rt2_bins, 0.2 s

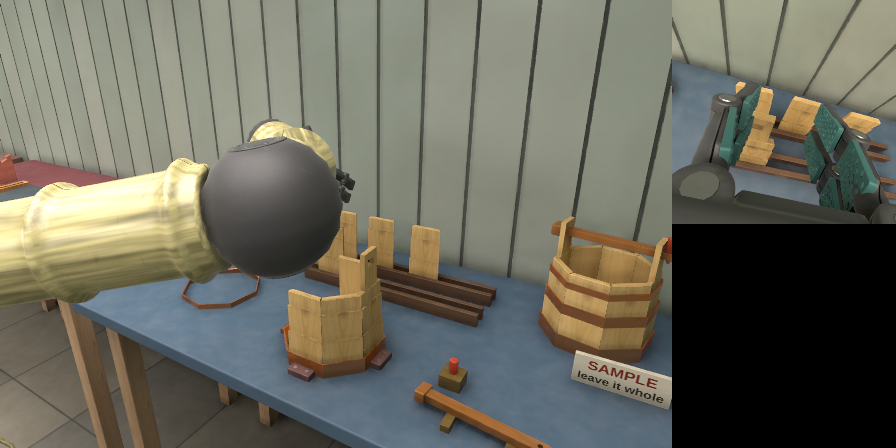R 861 -81 246, 77 27 -58, 33 -94 0, 54. Camera 274 -903 563, 54 75 -37, 81 -59 -3

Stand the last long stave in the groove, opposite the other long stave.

0 135 145 135 128 129 128 132
